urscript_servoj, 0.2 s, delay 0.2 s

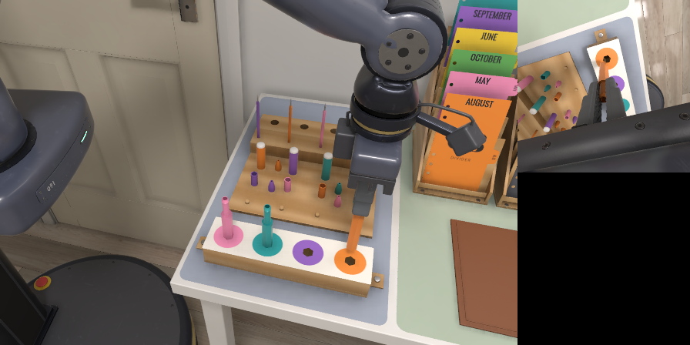R joints 7 55 61 0 64 2, 625 -70 150, 0 0 -100, -16 -99 0, 9. Torso joints 545. Base. Camera 535 -436 537, -8 72 -69, 100 10 -2
servoj([0.1251, 0.9574, 1.0669, 0.0037, 1.1198, 0.0376])
rq_move(234)
set_torso([0.545])
set_base([0.000, 0.000, 0.0000])

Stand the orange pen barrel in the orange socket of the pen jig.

servoj([0.1381, 0.9825, 1.0696, 0.0005, 1.0911, 0.0259])
rq_move(236)
set_base([0.000, 0.000, -0.0001])
